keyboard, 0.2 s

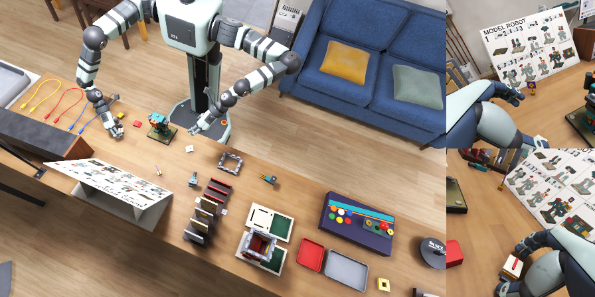R -453 1135 656, 37 93 -5, 18 -12 -98, 49, tips 12 8 104, 20 70 105, 5 70 105, -8 34 55. L -68 954 589, -52 82 23, 40 -1 92, 64, tips 12 -1 105, 20 -78 105, 5 -78 106, -8 -34 55. Base. Camera 1154, 5 89 45, 100 -6 0

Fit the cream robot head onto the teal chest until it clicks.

R> x10 thumb 0 6 0 index 0 -5 0 middle 0 -5 0
